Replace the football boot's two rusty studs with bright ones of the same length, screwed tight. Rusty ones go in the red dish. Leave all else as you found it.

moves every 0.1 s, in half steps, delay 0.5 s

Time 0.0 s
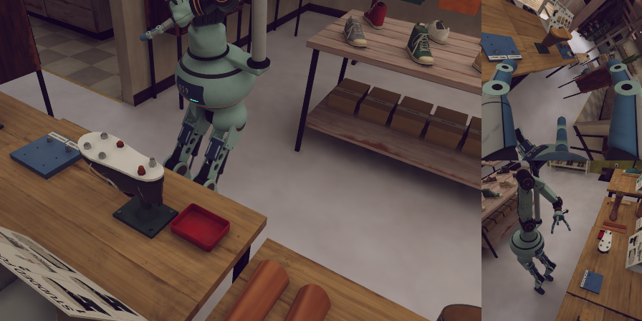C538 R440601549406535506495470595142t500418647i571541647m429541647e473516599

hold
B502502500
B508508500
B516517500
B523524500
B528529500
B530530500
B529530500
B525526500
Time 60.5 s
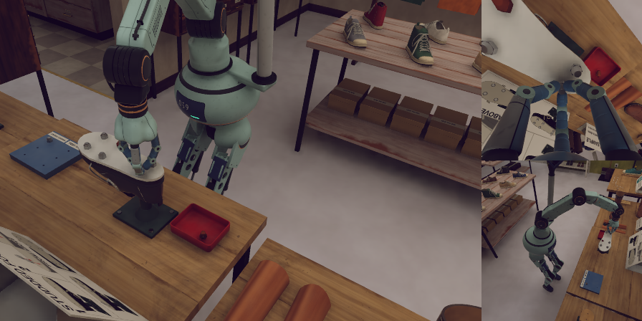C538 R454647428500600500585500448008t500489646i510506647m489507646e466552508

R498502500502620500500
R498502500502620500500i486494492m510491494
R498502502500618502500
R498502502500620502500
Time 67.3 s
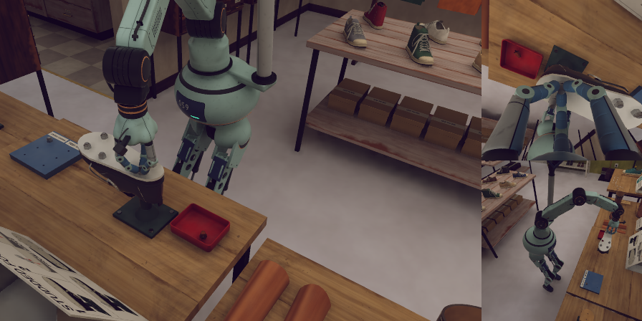C538 R454647427500600500428500569008t500487647i510505646m489506646e466552508

R500500498500382500500i501501500
R500500498500380498500t500499500i502501500
R500500500500382498500m500501501
R500500500500382500500
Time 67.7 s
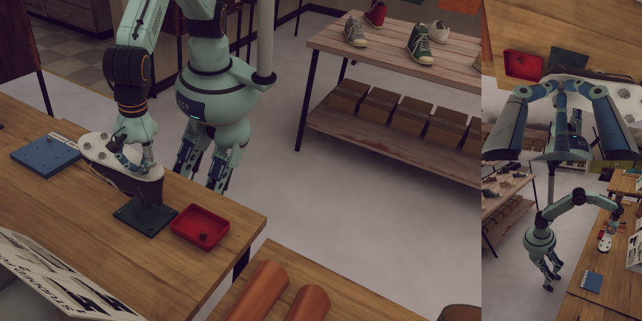C538 R454646428500600500425500566014t500484647i513507646m486508646e466552508

R500500500500380500500
R500500500500380498500
R500500500500380498500
R500500500500380500500
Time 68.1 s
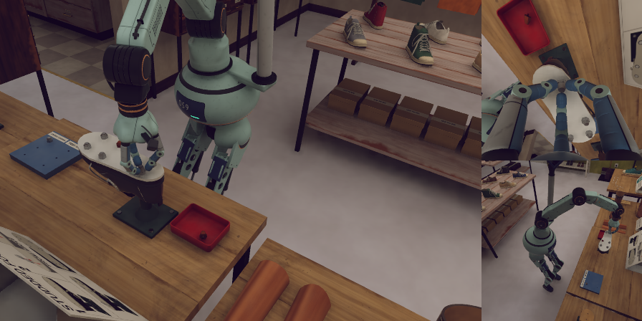C538 R454646428500600500404500472017t500483647i514508646m486508646e466552508

R500500500500382500500
R500500500500382498500
R500500500500378498500
R500500500500382500500
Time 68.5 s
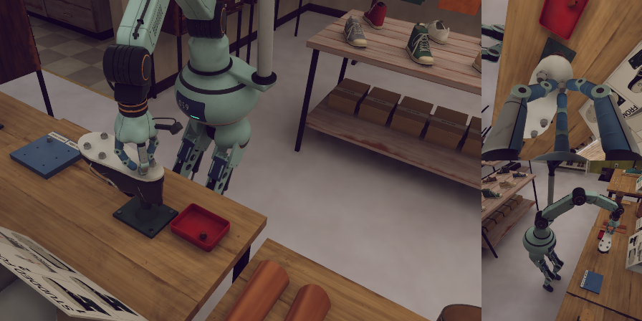C538 R454646428500600500453500412018t500483647i515508646m486509647e466552508

R500500500500380500500
R500500500500382500500
R500500500500382500500
R500500500500382498500
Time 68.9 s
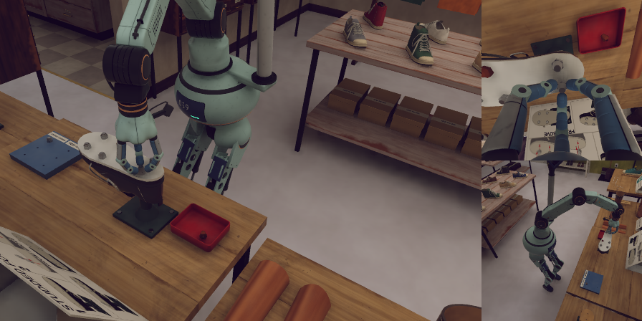C538 R454646428500600500539500408018t500483647i515508646m486509647e466552508

R500502500500380498500
R500502500498380500500t500505500i496498501m505497500
R500504500498380500500
R500506500500388500500t500505500i496498500m505497500
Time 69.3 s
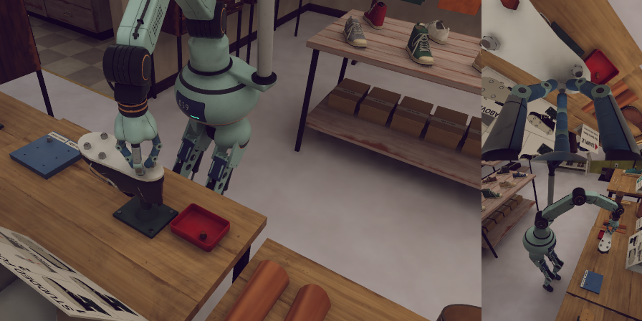C538 R454646428500600500596501473018t500483647i515508646m486509647e466552508

R500506500500432500500t500501500i494497499m501499499
R500504502500474500500t500502499i498498499m504499498
Rt500506497i493495496m508497496
Rt500510495i490493493m513494493
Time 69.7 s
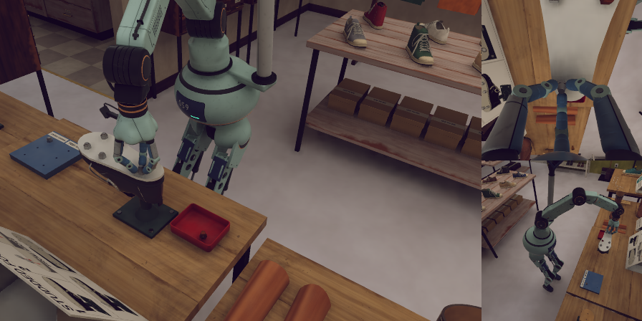C538 R454646428500600500581500559014t500486647i514508647m487508647e466552508

R500502500502510500500t500512494i488492492m515493492
R500502500502552500500
R498502500500596500500
R498504502500616500500i488493493
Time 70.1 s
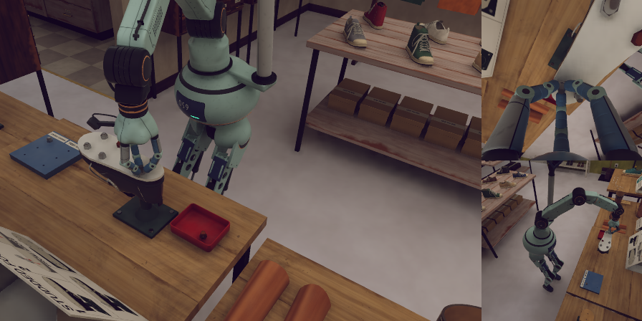C538 R454647428500600500550501587011t500487647i511507647m488506647e466552508

R500504502500620502500
R500504500502622502500
R500504500502624500500
R498504502500624500500
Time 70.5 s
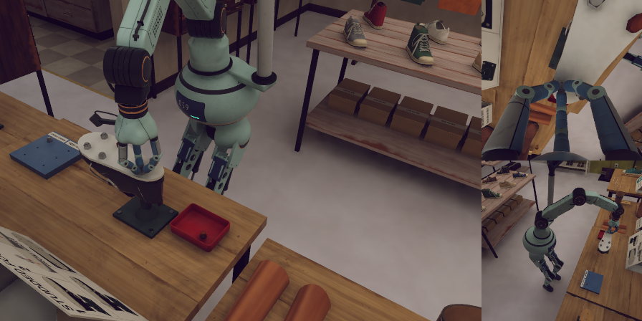C538 R454647428500600500570500572008t500488647i511506646m489506647e466553508

R498504502500620502500
R500504500502620500500
R500504500502622500500
R498504502502622500500
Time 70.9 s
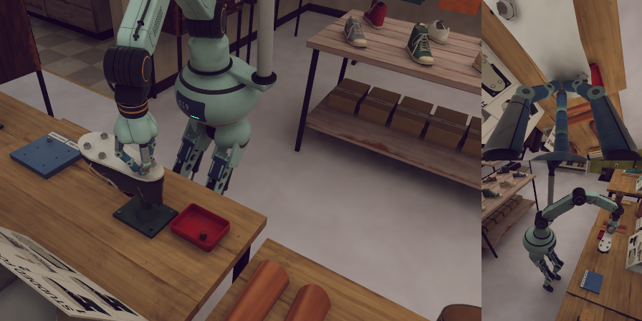C538 R454647428500600500600500491008t500488647i511506646m489506646e466552508

R500504502500622500500t500510495m512492493
R500504500500622500500
R500504500502620500500
R498504500502620500500
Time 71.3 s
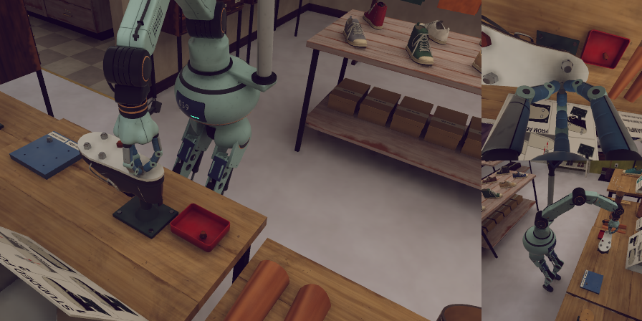C538 R454647428500600500555500417008t500488647i511506646m490506646e466552508

R498504500502622502500
R500504502500620502500
R500504502500620500500
R498504502500624500500
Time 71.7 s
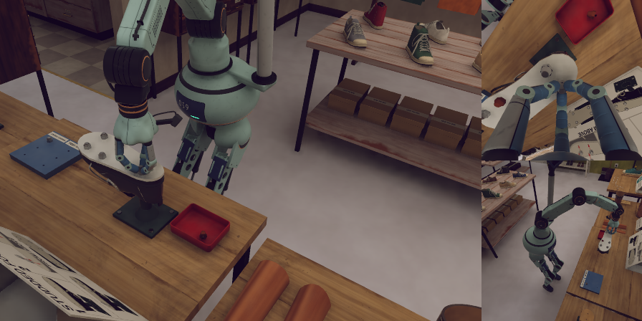C538 R454647428500600500469500405008t500488647i511506646m490506646e466552508

R498504500502624500500
R500504500502622500500
R500504500500624500500t500508496i490495495m509494496
R500504502500622502500t500503499i497498499m503498499
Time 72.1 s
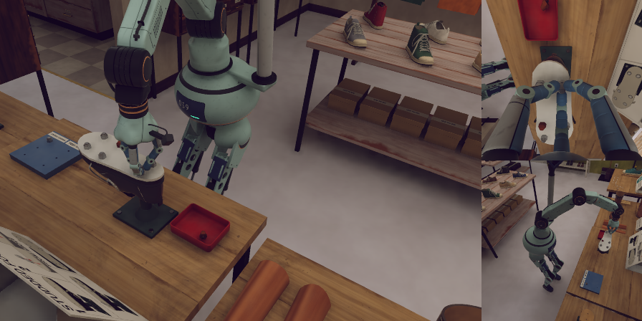C538 R454647428499600500407499463008t500488647i511506646m490506646e466552508

R498504502500606502500t500499500i501500500m499500500
R498500500500522500500t500497500i503502500m497502500
R500496500500432500500t500497500i503502500m497502500
R500494500500392500500
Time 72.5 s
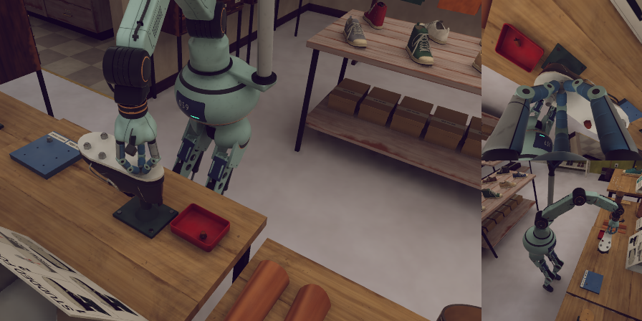C538 R454647428500600500414500551008t500488647i511505646m490506646e466553508

R500496500500384500500m498501500
R500500500500380498500i501501500
R500500500500380498500i500501500
R500500500500380500500
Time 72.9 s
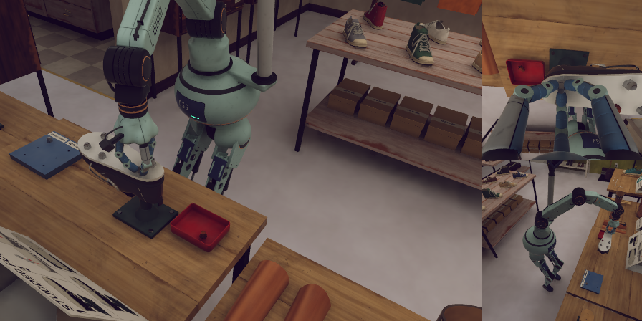C538 R454647428500600500439500580013t500485647i513506647m487507647e466552508

R500500500500382500500
R500500500500380500500
R500500500500380500500
R500500500500382498500
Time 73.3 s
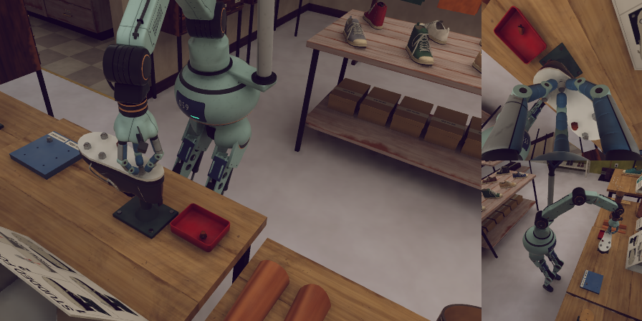C538 R454646428500600500400500504017t500483647i515507647m486508647e466552509

R500500500500380498500
R500502500500380500500
R500500500500382500500
R500500500500382500500
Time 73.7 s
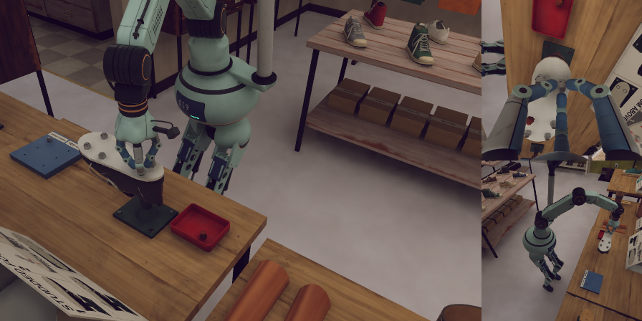C538 R454646428499600500434500425017t500483647i515508647m485508647e466552509

R500500500500380500500
R500500500500380500500
R500500500500380498500
R500500500500380498500
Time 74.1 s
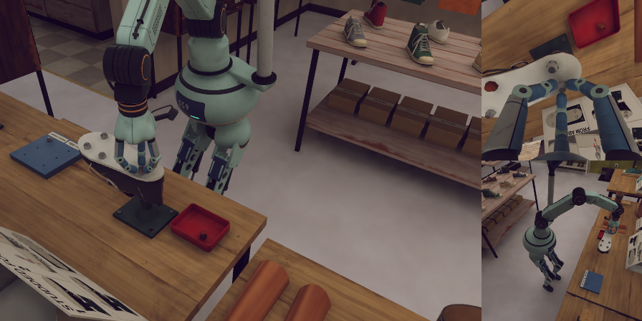C538 R454646428500600500517500401017t500483647i515508647m485508647e466552509

R500500500500382500500
R500502500500382500500
R500504500500382500500t500506500i495498500m505498500
R500504500498382500500
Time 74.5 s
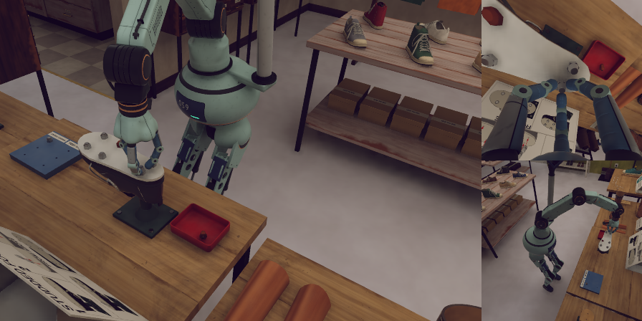C538 R454646428500600500588500452017t500483647i515508647m485508647e466552509

R500504500498390498500t500507500i495497500m505498500
R500504500500428500500t500501499i495497500m500500499
Rt500505497i496497497m505498497
R500504502500496500500t500509495i492494494m511495494
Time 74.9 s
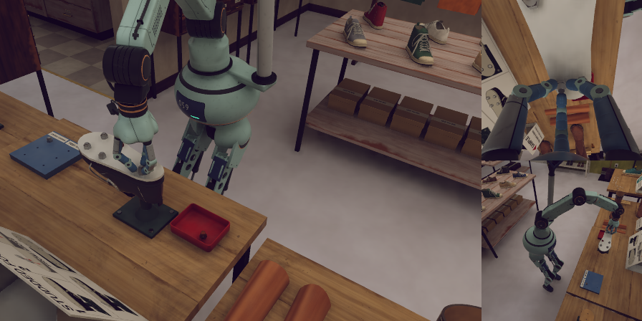C538 R454646428500600501592500539017t500484647i515508647m485508647e466552508

Rt500512494i488492492m515493492
hold
R500502500502508500500
R500502500502546500500
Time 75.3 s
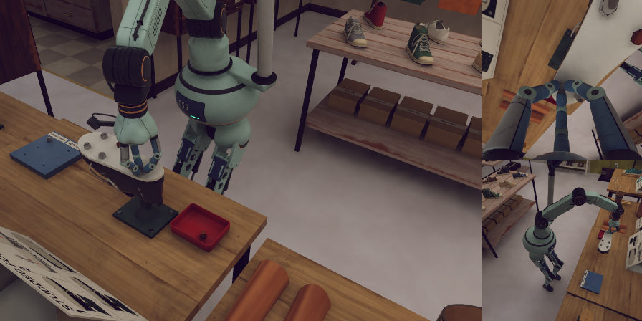C538 R454647428500600500550500586010t500487648i510507648m487507647e466552508

R500502500500586500500
R500502502500606500500
R500502502500612500500
R500502500500610502500
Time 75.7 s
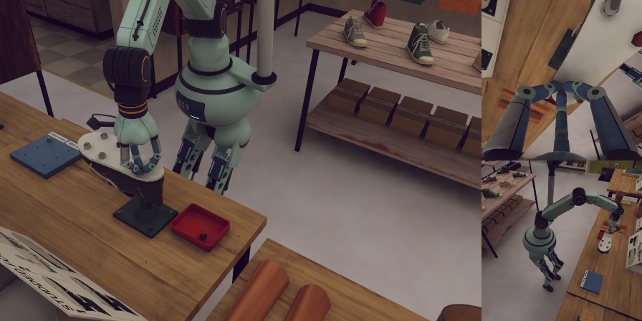C538 R454647428500600500550500586008t500488647i509506646m488506646e466552508

R500502500502610502500m512492493
R500502500502610500500
R500502500500610500500
R500502500500610500500
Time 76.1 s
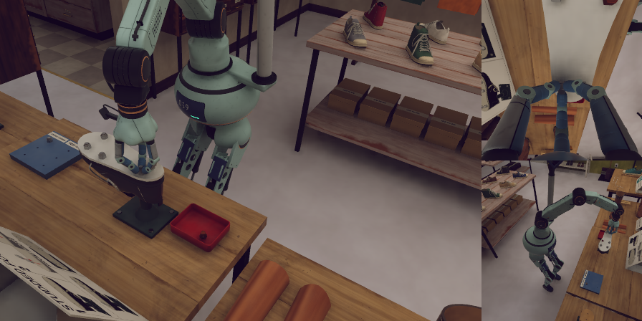C538 R454647428500600500591500541008t500488647i510506646m489507646e466552508

R500502500500608500500
R498502500500608500500
R498502500500610502500
R498502500500608502500i487494492m511491493
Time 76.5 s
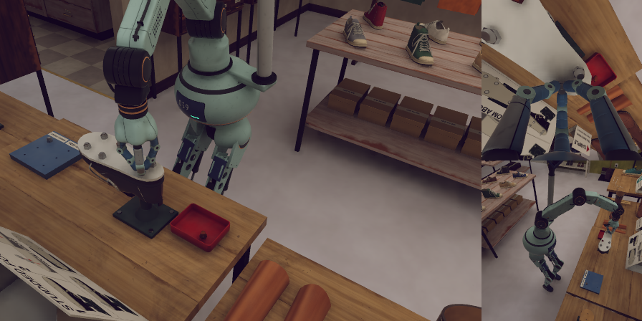C538 R454647428500600500592500461008t500489647i510506647m489507646e466553508

R498504500500610500500
R498504500500608500500
R498502500502610500500
R498502500502608500500
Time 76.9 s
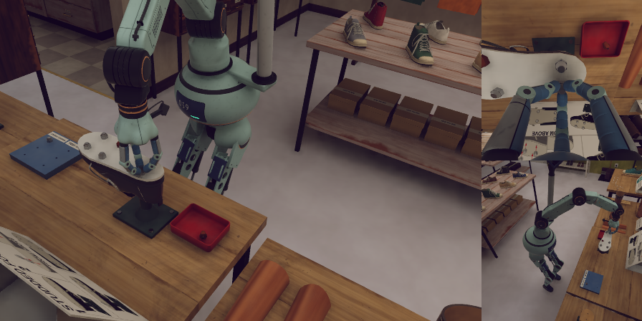C538 R454647428500600500535500406008t500489647i510506647m490507646e466552508

R498502500500610502500
R498502502500608502500
R498502502500608500500
R498502502500608500500
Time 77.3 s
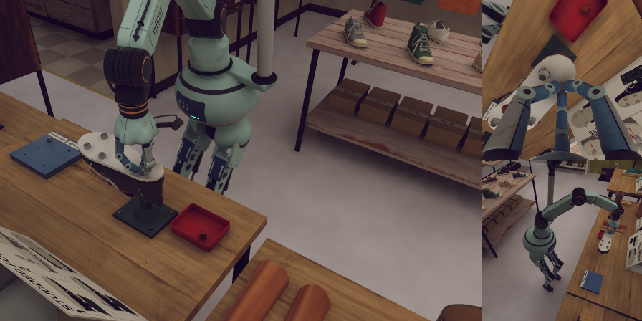C538 R455647428500600500456500410008t500489647i511506646m490507646e466552508

R498502502500608502500
R498504502500608502500
R498504502500610500500i486495493m510490494
R498502502502610500500
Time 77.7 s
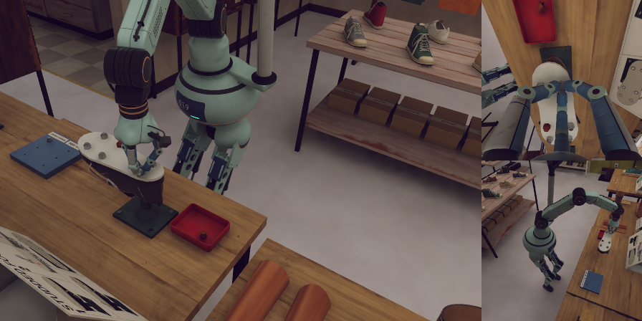C538 R455647428500600500404500471008t500489647i511506646m490507646e466553508

R498502502502608500500
R498504502500608502500
R498504502500602502500i484499493m508487494
R498504502502562500500i484501493m507486493
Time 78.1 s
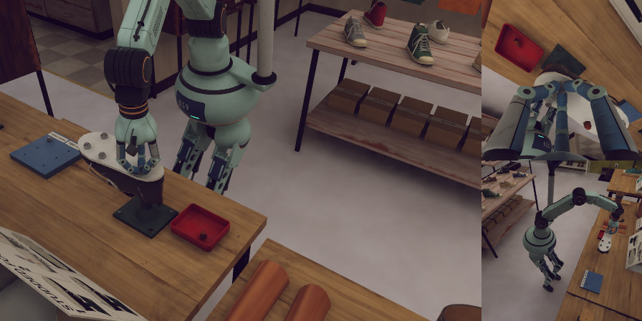C538 R455647427500600499413500549008t500488647i511505646m490507646e466552508

R500500500500496500500i483503493m506485493
hold
hold
Ri484503493m507484492
